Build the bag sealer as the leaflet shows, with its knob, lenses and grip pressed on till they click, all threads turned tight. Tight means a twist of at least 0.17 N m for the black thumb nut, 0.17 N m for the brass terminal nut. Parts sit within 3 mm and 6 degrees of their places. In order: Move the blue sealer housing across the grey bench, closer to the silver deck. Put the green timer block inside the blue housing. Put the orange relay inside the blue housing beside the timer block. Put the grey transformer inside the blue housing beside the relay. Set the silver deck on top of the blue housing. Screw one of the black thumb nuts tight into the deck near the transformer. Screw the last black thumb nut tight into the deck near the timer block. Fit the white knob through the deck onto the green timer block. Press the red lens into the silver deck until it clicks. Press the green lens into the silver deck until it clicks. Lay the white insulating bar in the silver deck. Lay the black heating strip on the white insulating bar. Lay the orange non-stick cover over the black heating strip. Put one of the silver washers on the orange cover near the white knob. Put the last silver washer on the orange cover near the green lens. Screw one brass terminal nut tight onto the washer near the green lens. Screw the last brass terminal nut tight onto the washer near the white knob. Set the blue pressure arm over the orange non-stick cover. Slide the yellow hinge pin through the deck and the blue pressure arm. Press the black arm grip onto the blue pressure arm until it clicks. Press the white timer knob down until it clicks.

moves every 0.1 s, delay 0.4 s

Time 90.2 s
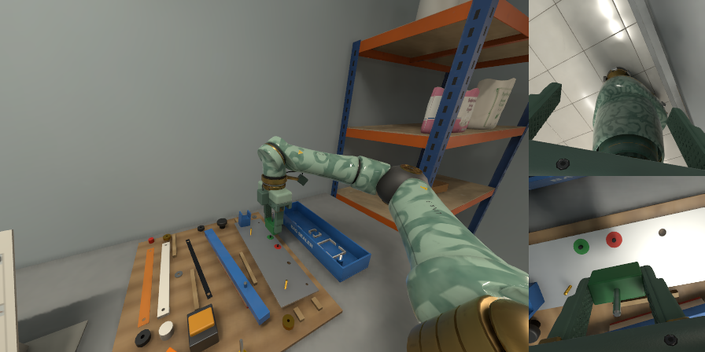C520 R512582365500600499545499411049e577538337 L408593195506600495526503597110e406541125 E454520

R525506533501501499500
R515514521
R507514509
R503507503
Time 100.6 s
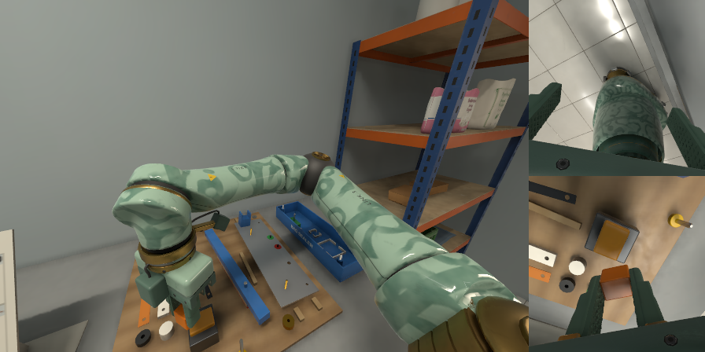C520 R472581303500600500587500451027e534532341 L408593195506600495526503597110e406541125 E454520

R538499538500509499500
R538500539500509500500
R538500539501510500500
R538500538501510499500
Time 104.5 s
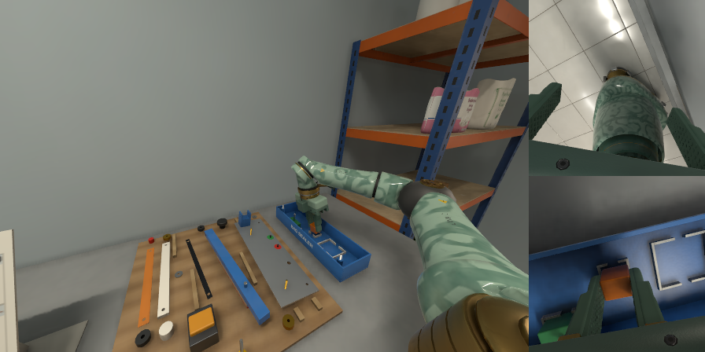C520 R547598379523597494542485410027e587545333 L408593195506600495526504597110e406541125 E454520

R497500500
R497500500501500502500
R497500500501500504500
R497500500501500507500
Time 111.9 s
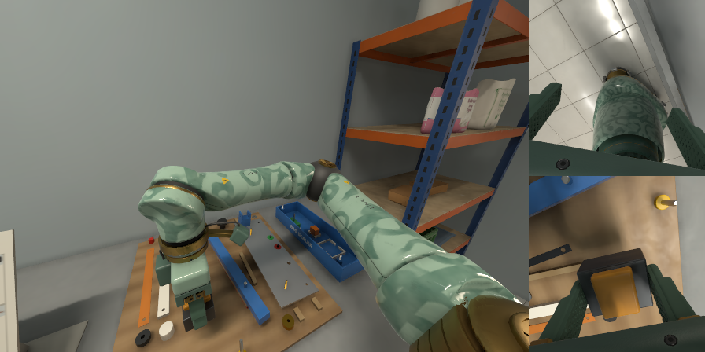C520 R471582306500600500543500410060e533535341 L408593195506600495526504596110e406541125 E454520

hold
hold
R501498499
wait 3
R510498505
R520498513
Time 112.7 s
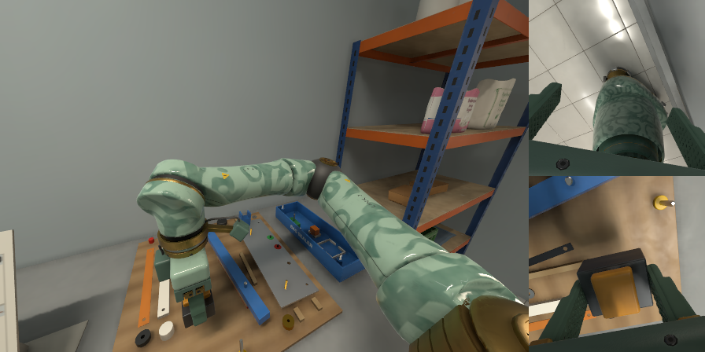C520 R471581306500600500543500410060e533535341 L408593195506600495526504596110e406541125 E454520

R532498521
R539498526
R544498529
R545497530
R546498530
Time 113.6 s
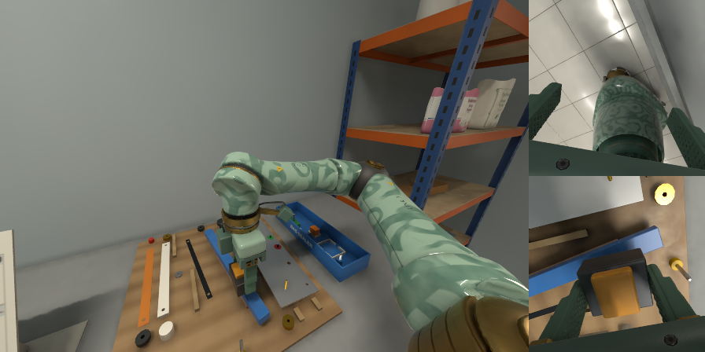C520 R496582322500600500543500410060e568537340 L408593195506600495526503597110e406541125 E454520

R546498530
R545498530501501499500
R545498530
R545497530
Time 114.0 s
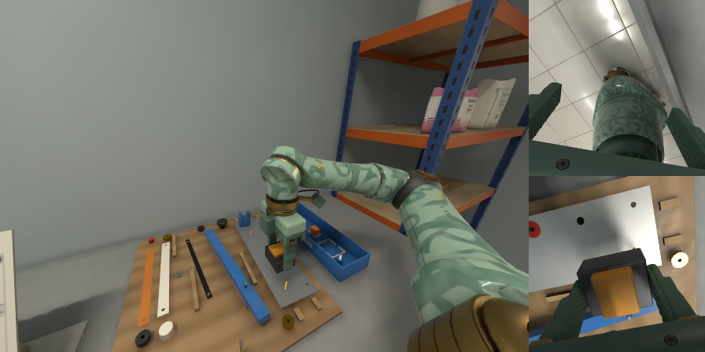C520 R516582335500600499543500410060e589542332 L408593195506600495526503597110e406541125 E454520

R545498531
R544500530e517509484
R540502526e513508487
R527509518e509506490
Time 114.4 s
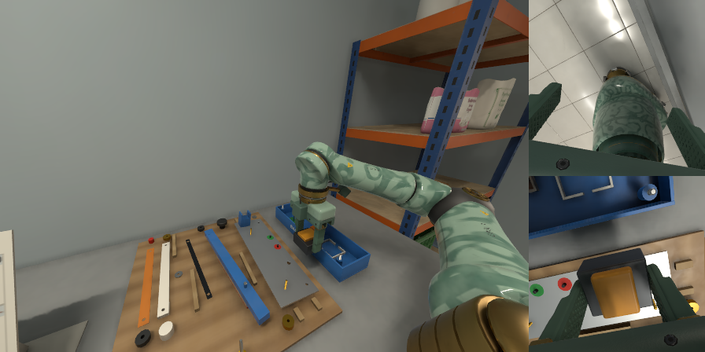C520 R535582347500600500543500410060e601547322 L408593195506600495526503597110e406541125 E454520

R513514509e506504494
R504510503
R501502501500500500500
hold
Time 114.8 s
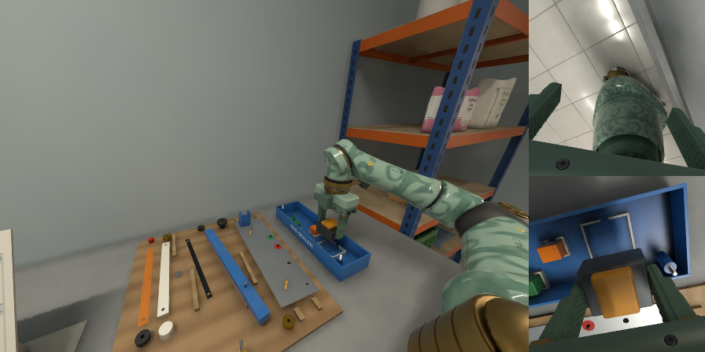C520 R553583359500600500542500409060e607550315 L408592195506600495526503596110e406541125 E454520

hold
R499504500500500502500
R499511500501500505500
R499514500501500506500
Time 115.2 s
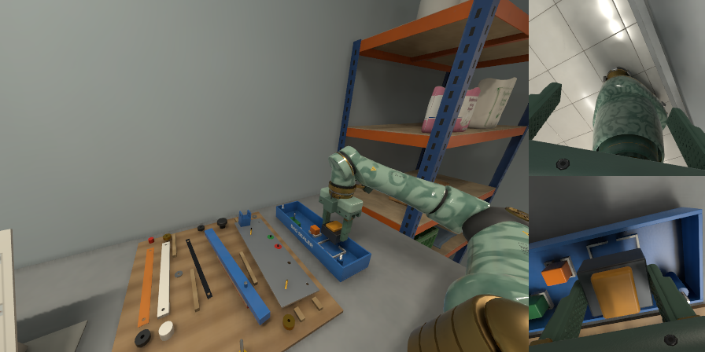C520 R555588360500600500543500410060e608551315 L408592195506600495526504597110e406541125 E454520

R499515500502500506500
R499512500502500504500
R500508499501500503500
R500505499e501505497
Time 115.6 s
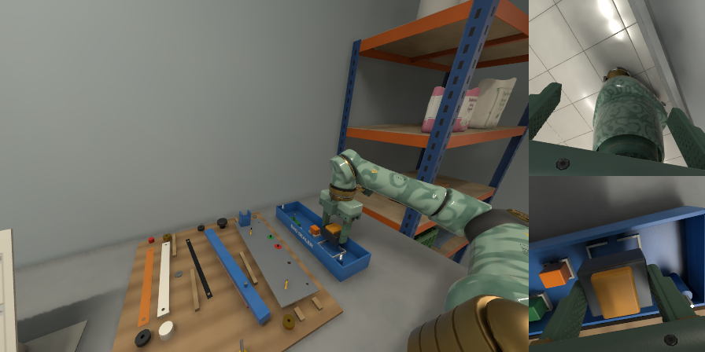C520 R555592360496600500542502410060e609552312 L408592195506600495526504596110e406541125 E454520

R501503500e500504498
R501501500e500503499
hold
R502498498
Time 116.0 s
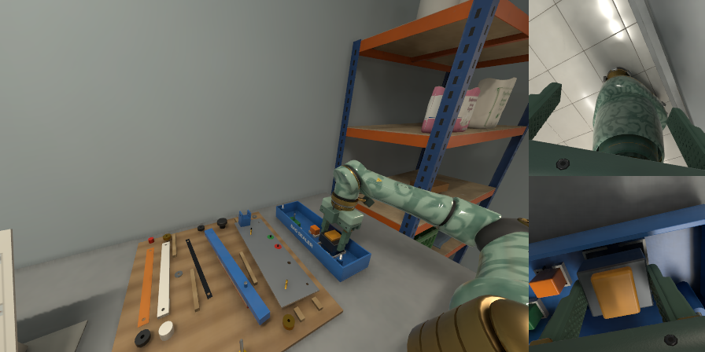C520 R555597360490599502542506410060e611555310 L408592195506600495526504596110e406541125 E454520

R503498498
R503497498
R503498499500500499500
R502499499499500497500
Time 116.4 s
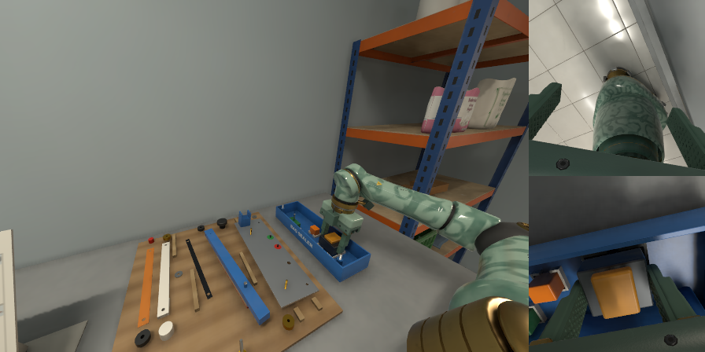C520 R555599361490599502542506410060e611556310 L408592195506600495526504596110e406541125 E454520

R502500499499500495500
R501500499499500495500
R501501500499500495500
R501502500499500496500
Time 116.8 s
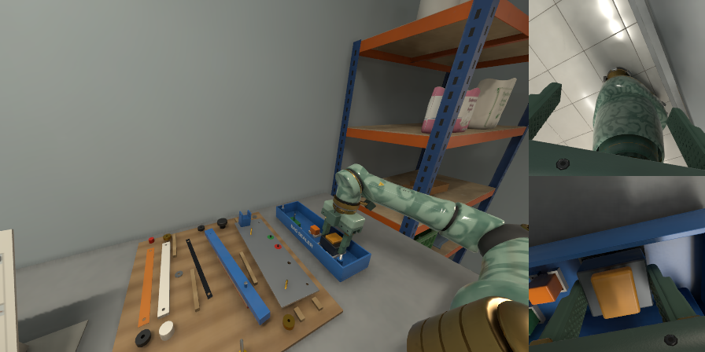C520 R555599360490600502542506410060e611555310 L408592195506600495526504596110e406541125 E454520

R501502500499500497500
R500501500
R500500500
R500499500500500499500
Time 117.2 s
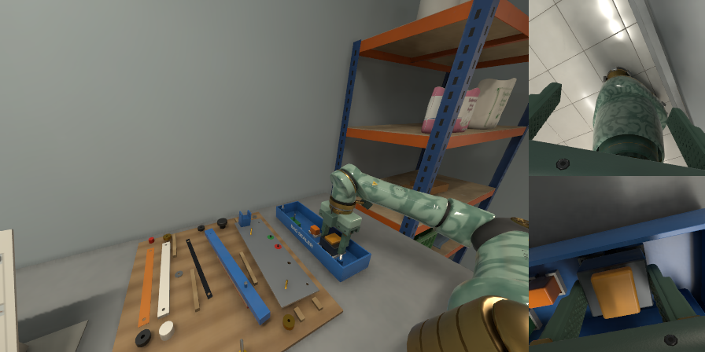C520 R555600360497600500543501410060e610554312 L408592195506600495526504597110e406541125 E454520

hold
hold
R500500500500500500510
R500500500500500500508
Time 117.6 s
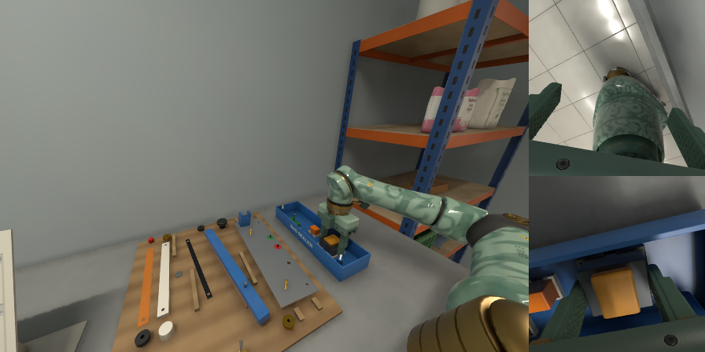C520 R555601360499600499543500410060e609553313 L408592195506600495526504596110e406541125 E454520

hold
hold
R501494499
R501483499
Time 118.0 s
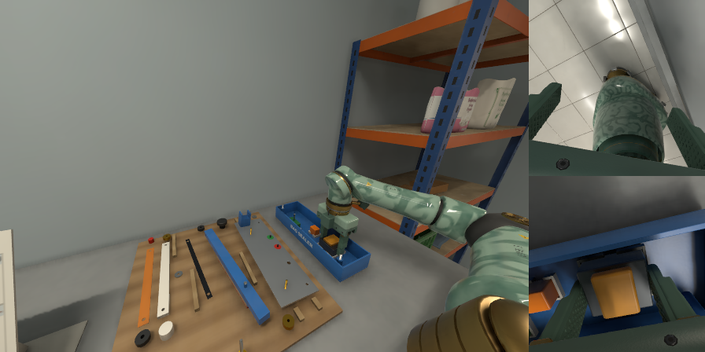C520 R555601361500600499543500410070e609553314 L408592195506600495526504597110e406541125 E454520

R497471500
R491461503
R479465508500500500496
R464480514
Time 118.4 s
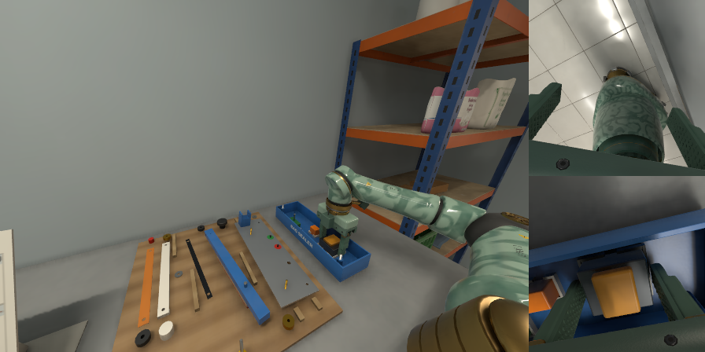C520 R555599360500600499543499410068e609552314 L408592195506600495526504596110e406541125 E454520

R453493519500500500496
R450498520
R450499520500499500496
R450500520e457486525
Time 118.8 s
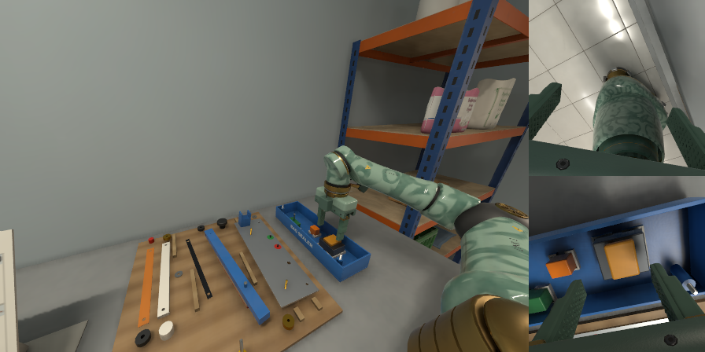C520 R549585363500600500542500409064e601547322 L408592195506600495526504597110e406541125 E454520

R450500520501500501495e456486521
R451499520
R450500520501500500496
R450501520
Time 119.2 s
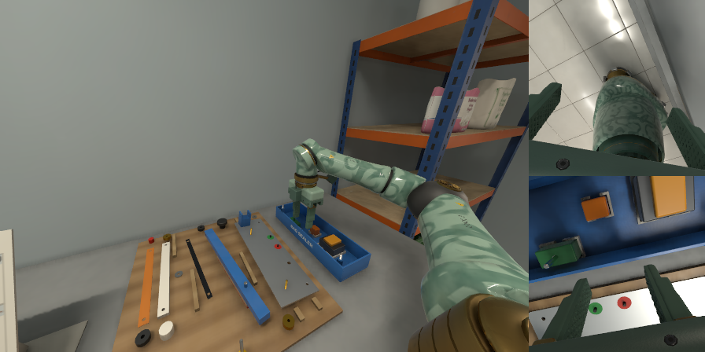C520 R527584372500600499543499410056e583542335 L408592195506600495526504596110e406541125 E454520

R451500520501499501496
R453500520
R460500517
R470501512
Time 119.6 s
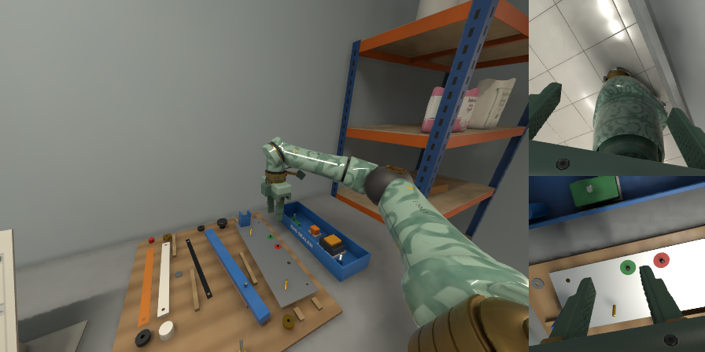C520 R506585381501600499543499410047e561538342 L408592195506600495526504596110e406541125 E454520

R483500508
R494500504
hold
hold
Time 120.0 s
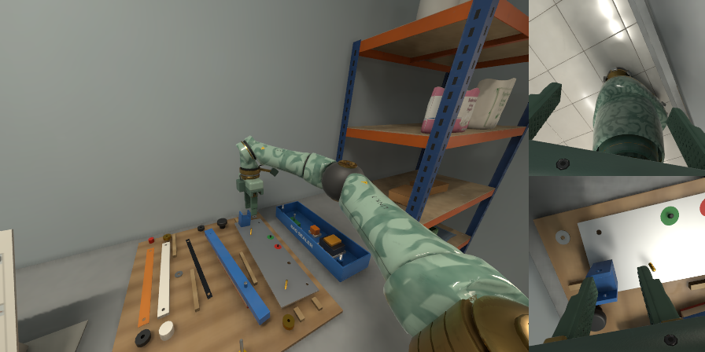C520 R487585389500600499544499410043e540537343 L408592195506600495526504596110e406541125 E454520

hold
R500502499499500503500
R500506499497500506500
R501510500496501506500
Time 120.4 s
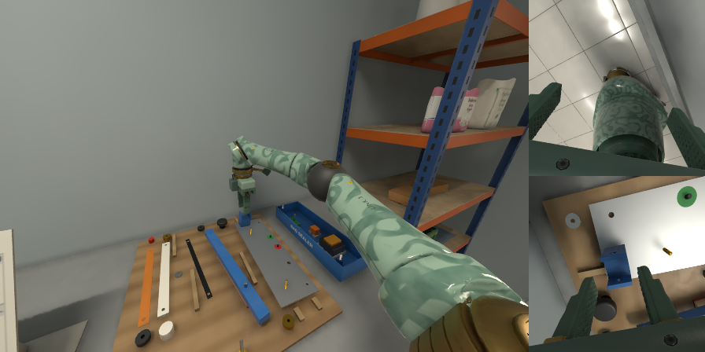C520 R484585391500600500544500410043e537537342 L408592195506600495526504596110e406541125 E454520

R500512500497501505500
R500515499499500503500
R500516500
R501518500
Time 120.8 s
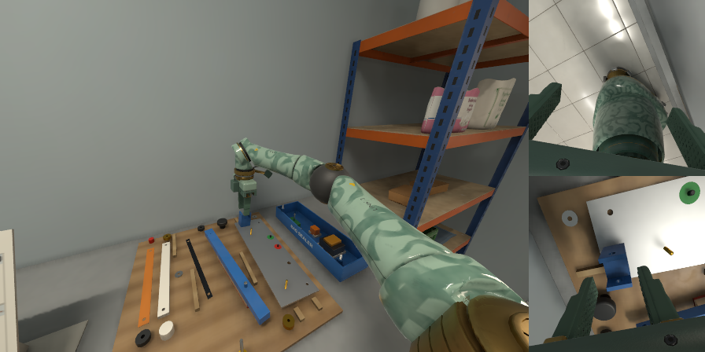C520 R484588391493600496543500410043e540539343 L408592195506600495526504596110e406541125 E454520

R500517500
R500514500
R500510499
R501505499
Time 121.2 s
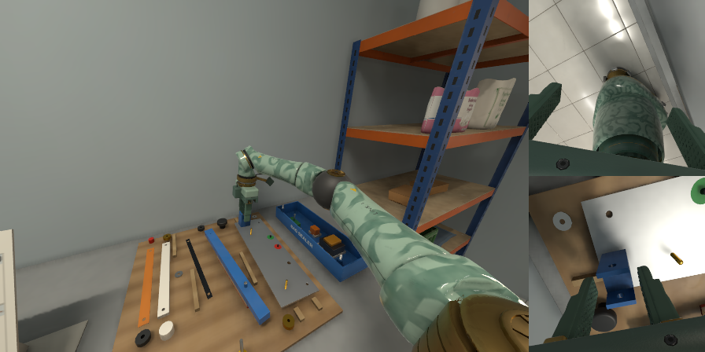C520 R484595390491599495543500410043e541543343 L408592195506600495526504597110e406541125 E454520

R501501500
hold
R500499500500500500460
R500499499500500500460
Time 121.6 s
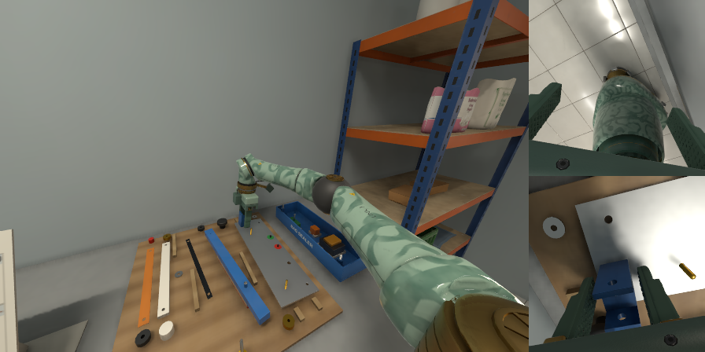C520 R484600390491599495543500410043e542546344 L408592195506600495526504597110e406541125 E454520

R500499499500500500460
hold
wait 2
R501500500500500501473
hold
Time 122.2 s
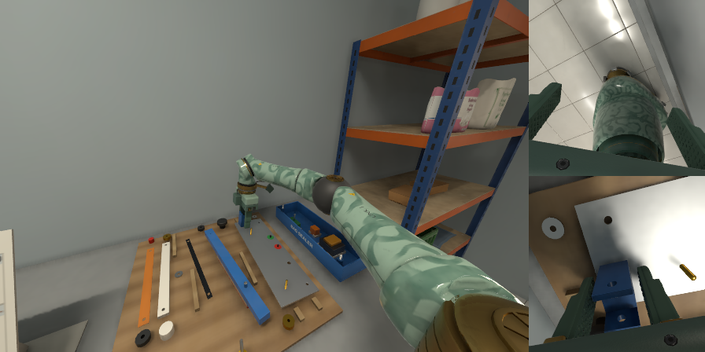C520 R484600390491599495543500410043e542546344 L408592195506600495526504597110e406541125 E454520

R501499500
R500494500
R500487500
R500476499
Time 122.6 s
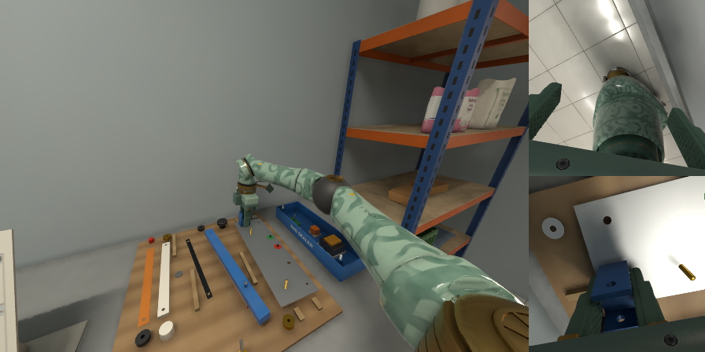C520 R484600390491599495543500410028e542546344 L408592195506600495526504596110e406541125 E454520

R501468498
R501464498
R501465498
R501472498
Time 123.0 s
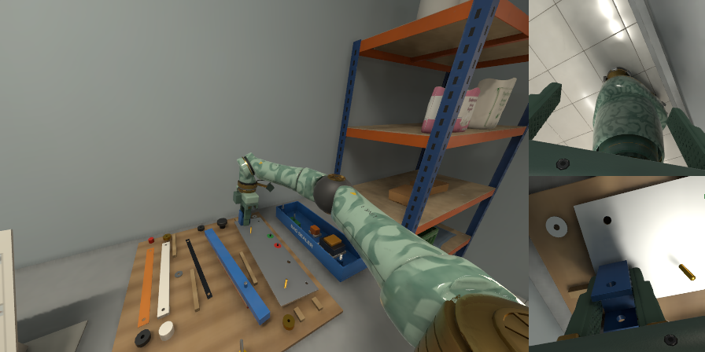C520 R484597391489599497543502410028e543543343 L408592195506600495526504596110e406541125 E454520

R501481499
R501490499499500499500
hold
hold
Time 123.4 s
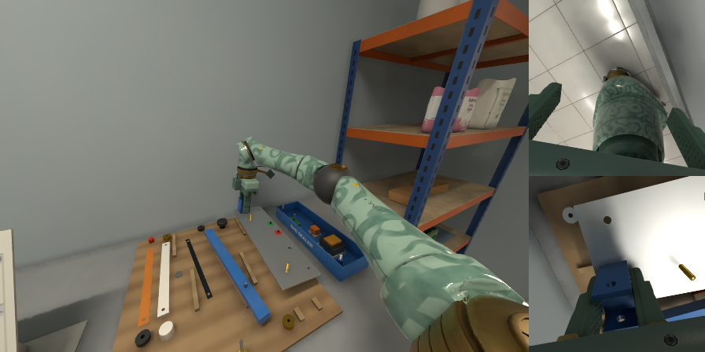C520 R484583391490599496543501410028e541536343 L408592195506600495526504597110e406541125 E454520

R501499498498500498500
hold
R500498498498500499500
hold
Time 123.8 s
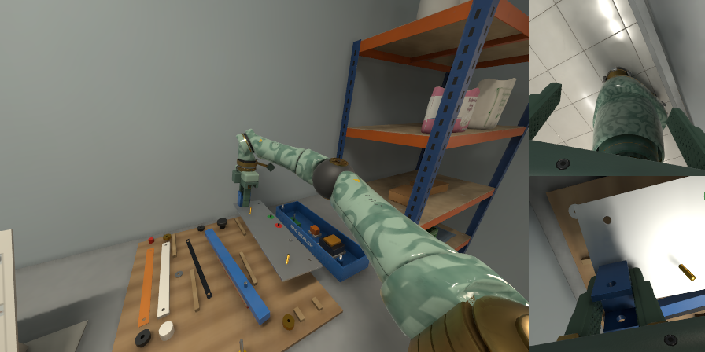C520 R484579391489599497543502410028e541535342 L408592195506600495526504596110e406541125 E454520

R501498498498500499500
hold
hold
hold
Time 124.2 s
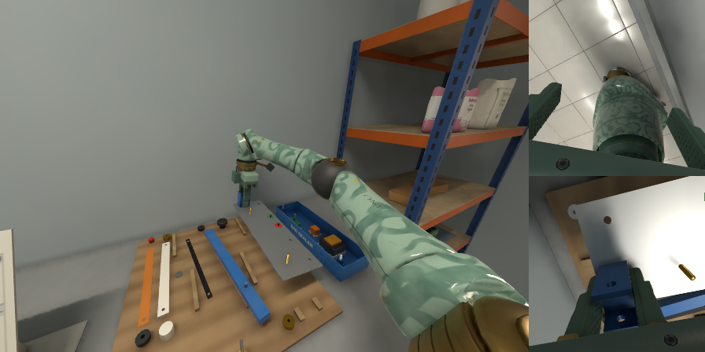C520 R484579391490599496543500410028e539535342 L408592195506600495526504596110e406541125 E454520

hold
R502498498
R502498497
hold
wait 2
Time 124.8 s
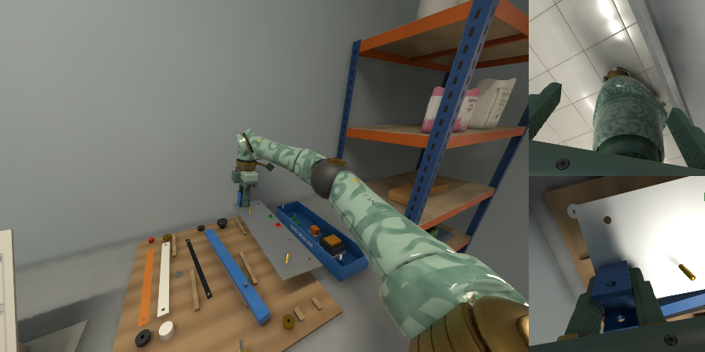C520 R484579391490599495543500410028e539535342 L408592195506600495526504597110e406541125 E454520

R504498496498503499500
R508498495498507499500
R512498493499512498500
R515498491499515498500
R517498490498516498500
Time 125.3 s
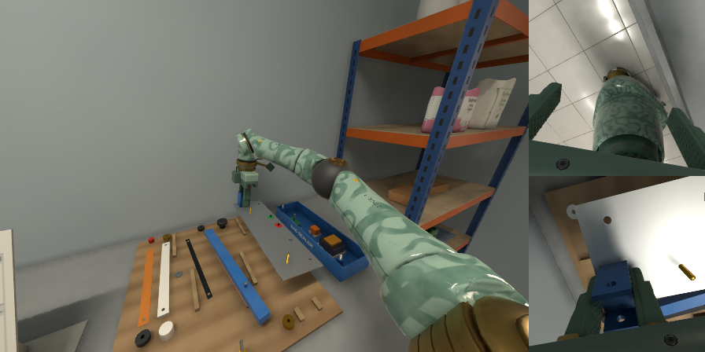C520 R484579390490599495543500410028e541535342 L408592195506600495526504596110e406541125 E454520

R518498489498517498500
R518498489498518498500
R517499489498518499500
R517499490498517499500
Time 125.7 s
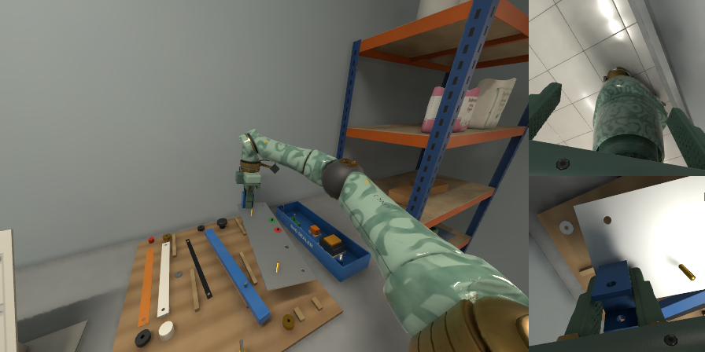C520 R489579388490600498524501403028e550536343 L408592195506600495526504596110e406541125 E454520

R518498490497517499500
R518498490497517499500
R517498489498517499500
R517498489498517499500
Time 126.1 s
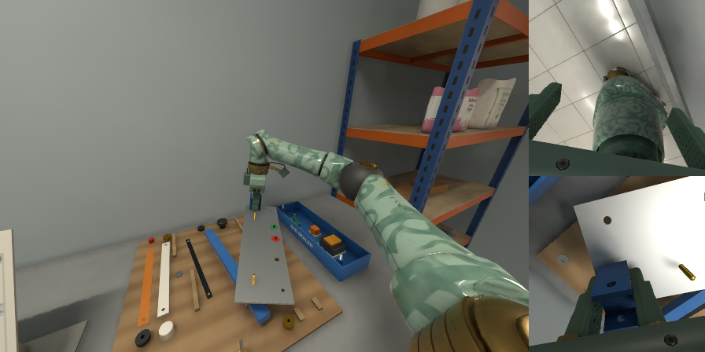C520 R496580384491600502495501400028e560538342 L408592195506600495526504597110e406541125 E454520

R517498490497518499500
R517498490497518499500
R517498489497517499500
R517498489498517500500
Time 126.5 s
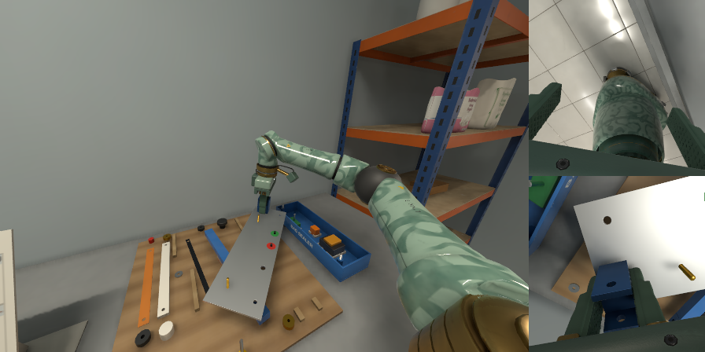C520 R503580380493600504468501405028e568539340 L408592195506600495526504597110e406541125 E454520

R517498490498517500500
R517498490497517500500
R517498490497517500500
R517499489498518500500
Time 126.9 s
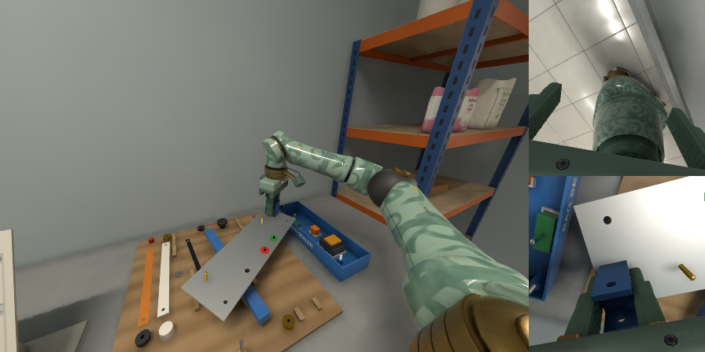C520 R511579375496600504443501418028e575541338 L408592195506600495526504596110e406541125 E454520

R517498489498518501500
R517498489498517502500
R516498490498517502500
R516498490498517501500
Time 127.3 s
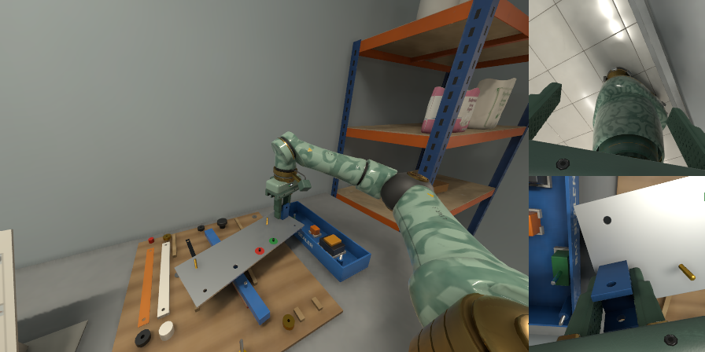C520 R518580371498600505423501436028e581542335 L408592195506600495526504596110e406541125 E454520

R516498490497517501500
R516498490498517501500
R516498490498517501500
R516498490498517502500
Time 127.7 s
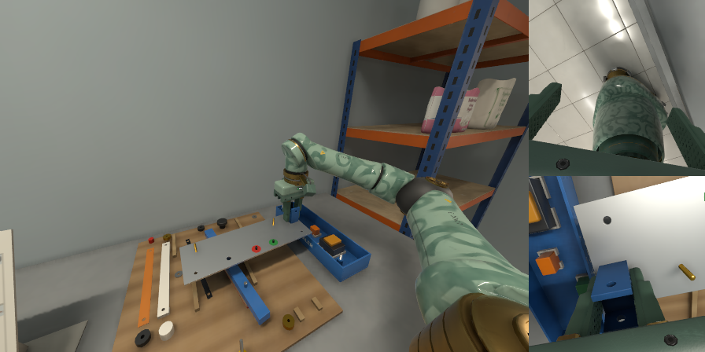C520 R525580367499600505408501460028e588543332 L408592195506600495526504597110e406541125 E454520

R516498490498518502500
R515498490499518502500
R515498490499517502500
R516498490499517502500
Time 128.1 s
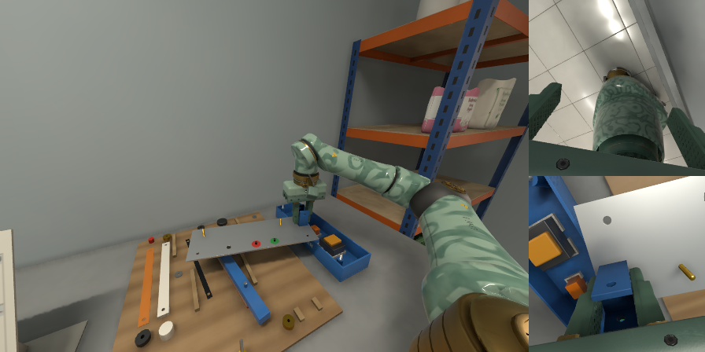C520 R532580363501600503401501486028e594545328 L408592195506600495526504597110e406541125 E454520

R516498490499518502500
R515498491499518502500
R515498491499517502500
R516498490499517502500
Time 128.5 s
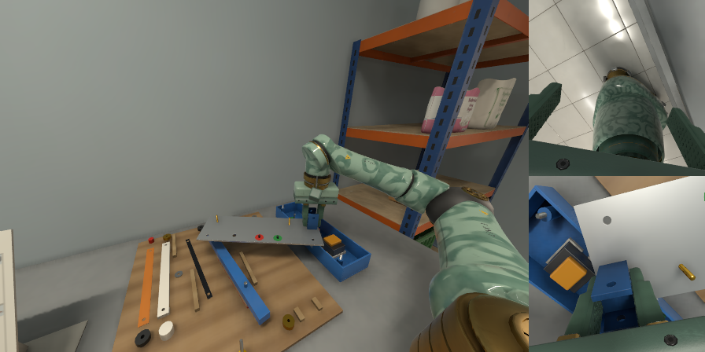C520 R539580359501600502401501514028e599546324 L408592195506600495526504596110e406541125 E454520

R516498490500517502500
R515498491500518502500
R515497491499518502500e511507488
R515498490499517502500e510506487
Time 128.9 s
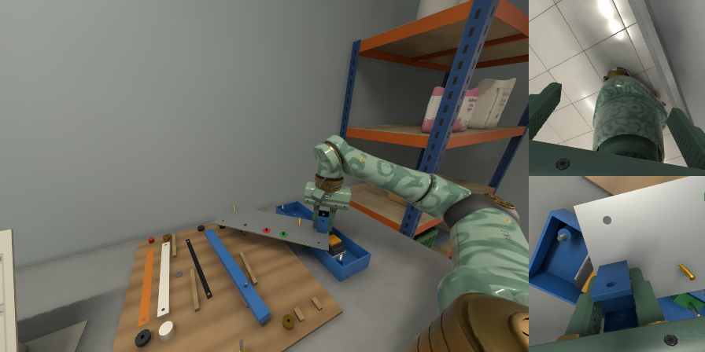C520 R546580355501600501409501541028e605547318 L408592195506600495526504596110e406541125 E454520

R515498490500517502500e512503484
R516498491501518502500e512501483
R515498491500518502500e511498483
R515498491500517502500
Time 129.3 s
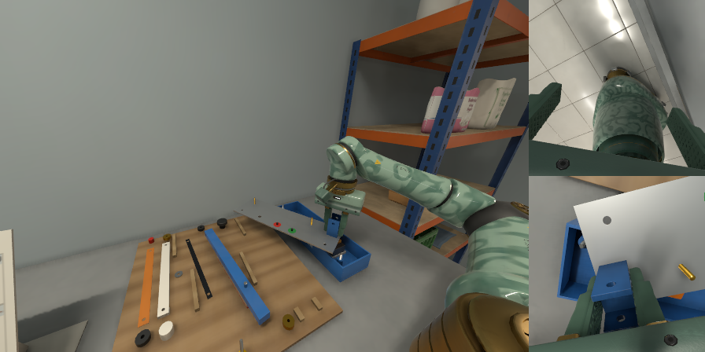C520 R552580351501600499424501565028e609549313 L408592195506600495526504596110e406541125 E454520

R514499491501515502500
R513504492502510501500e510500482
R510510494501505501500
R505507497
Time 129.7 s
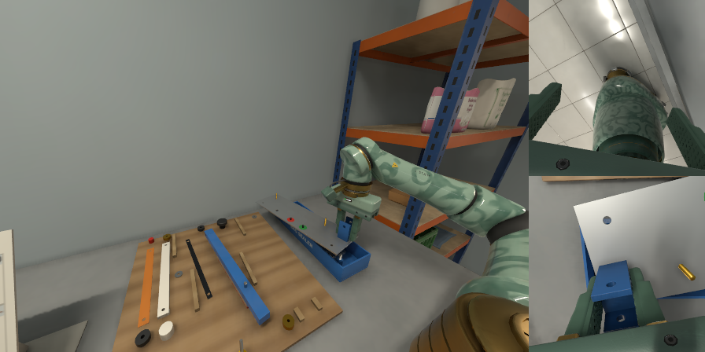C520 R559580347500600498445502584028e614548306 L408592195506600495526504597110e406541125 E454520

R502501499
R500498500502500501500
R500498500503500501500
R500498500
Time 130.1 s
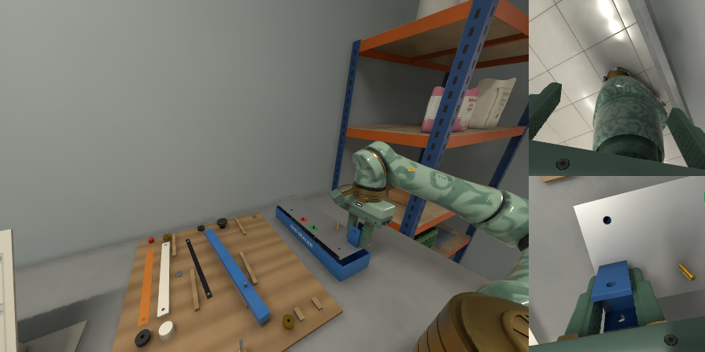C520 R564583344500600498457502590028e617549300 L408592195506600495526504597110e406541125 E454520

hold
hold
R500497500502501501500
R502499501
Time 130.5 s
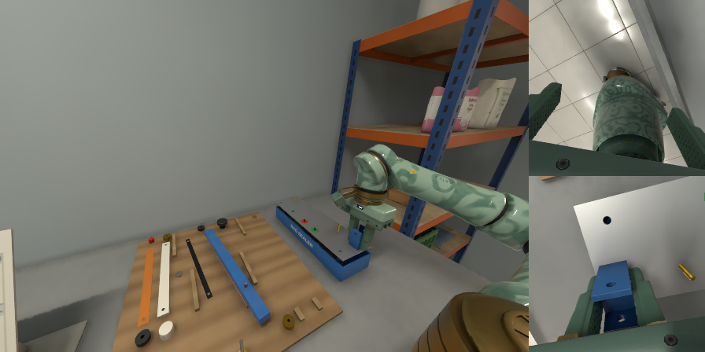C520 R564583344500600499457501590028e617549300 L408592195506600495526504596110e406541125 E454520

R506503504
R507505505
R504505503
R500504501
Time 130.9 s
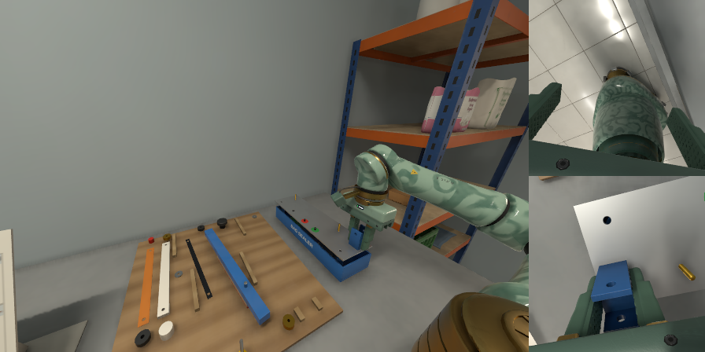C520 R565584344500600499458501591028e617549300 L408592195506600495526504596110e406541125 E454520

R499503500
R500503499501500500500
R501503500
R500502500
